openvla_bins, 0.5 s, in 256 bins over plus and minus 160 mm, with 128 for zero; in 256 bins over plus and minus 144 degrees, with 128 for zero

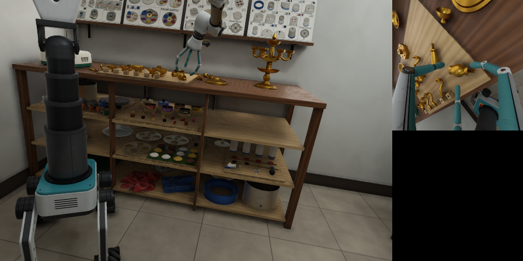R -64 -347 1400, -35 65 67, -6 70 -71, 76, tips 0 -45 200, 38 22 199, -39 22 200. Base. Camera 1016, 10 -94 -33

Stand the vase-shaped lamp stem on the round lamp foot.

120 143 143 128 127 127 111 128 128 128 128 128 128 128 128 128 128 128 128
